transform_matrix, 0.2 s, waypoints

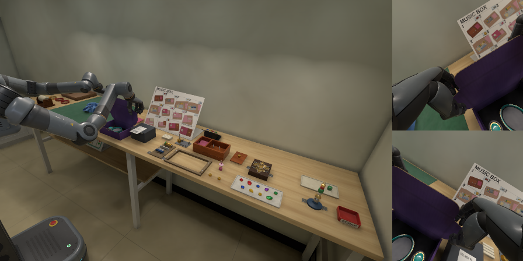R 698 -90 159, -2 16 -99, 98 17 0, 30, tips 17 24 123, 26 70 125, 6 70 125, -15 70 121. L 664 110 158, 2 -16 -99, -99 -17 0, 30, tips 17 -23 123, 26 -70 125, 6 -70 124, -15 -71 121. Base. Camera -16 -1135 670, 72 53 -45, 62 -78 7
right matrix: -0.171 0.985 -0.025 0.698 0.972 0.173 0.157 -0.090 0.159 0.003 -0.987 0.159; gripper: 0.030; thumb: 0.017 0.024 0.123; index: 0.026 0.070 0.125; middle: 0.006 0.070 0.125; ring: -0.015 0.070 0.121
left matrix: 0.166 -0.986 0.023 0.664 -0.973 -0.168 -0.156 0.110 0.157 0.004 -0.988 0.158; gripper: 0.030; thumb: 0.017 -0.023 0.123; index: 0.026 -0.070 0.125; middle: 0.006 -0.070 0.124; ring: -0.015 -0.071 0.121
base: 0.000 0.000 0.000

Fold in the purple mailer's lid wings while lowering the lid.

right matrix: -0.167 0.985 -0.033 0.698 0.973 0.170 0.155 -0.091 0.158 -0.006 -0.987 0.160; gripper: 0.029; thumb: 0.017 0.025 0.123; index: 0.026 0.068 0.125; middle: 0.006 0.069 0.125; ring: -0.015 0.069 0.121
left matrix: 0.176 -0.984 0.024 0.664 -0.973 -0.177 -0.147 0.111 0.149 0.003 -0.989 0.159; thumb: 0.017 -0.025 0.124; middle: 0.006 -0.069 0.124; ring: -0.015 -0.068 0.121
